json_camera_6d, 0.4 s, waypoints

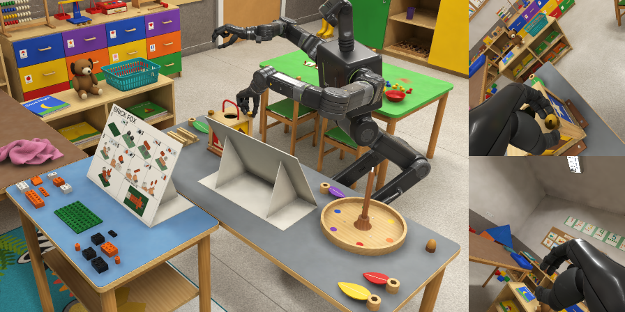R -77 -521 2356, -77 55 31, -63 -67 -39, 26, tips 15 26 124, 24 67 126, 6 67 126, -10 41 66, -21 40 60. L 63 -177 2096, -2 86 51, 59 42 -69, 28, tips 17 -25 124, 23 -69 125, 6 -67 125, -10 -41 60, -22 -40 54. Base. Camera 1812, 2 -86 -51
{"right": {"position": [-0.077, -0.521, 2.356], "rotation": [0.007, 0.503, -0.864, -0.632, -0.667, -0.394], "gripper": 0.026, "thumb": [0.015, 0.026, 0.124], "index": [0.024, 0.067, 0.126], "middle": [0.006, 0.067, 0.126], "ring": [-0.010, 0.041, 0.066], "little": [-0.021, 0.040, 0.060]}, "left": {"position": [0.063, -0.177, 2.096], "rotation": [0.806, -0.291, 0.516, 0.592, 0.418, -0.689], "gripper": 0.028, "thumb": [0.017, -0.025, 0.124], "index": [0.023, -0.069, 0.125], "middle": [0.006, -0.067, 0.125], "ring": [-0.010, -0.041, 0.060], "little": [-0.022, -0.040, 0.054]}, "base": [0.000, 0.000, 0.000]}

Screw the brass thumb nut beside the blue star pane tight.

{"right": {"position": [-0.077, -0.521, 2.356], "rotation": [0.007, 0.502, -0.865, -0.632, -0.668, -0.393], "gripper": 0.026, "thumb": [0.015, 0.026, 0.125], "index": [0.024, 0.067, 0.126], "middle": [0.006, 0.067, 0.126], "ring": [-0.010, 0.041, 0.066], "little": [-0.022, 0.039, 0.059]}, "left": {"position": [0.065, -0.176, 2.096], "rotation": [0.410, -0.458, 0.789, 0.912, 0.219, -0.347], "gripper": 0.028, "thumb": [0.016, -0.026, 0.124], "index": [0.023, -0.069, 0.125], "middle": [0.006, -0.068, 0.125], "ring": [-0.010, -0.040, 0.065], "little": [-0.020, -0.039, 0.058]}, "base": [0.000, 0.000, 0.000]}
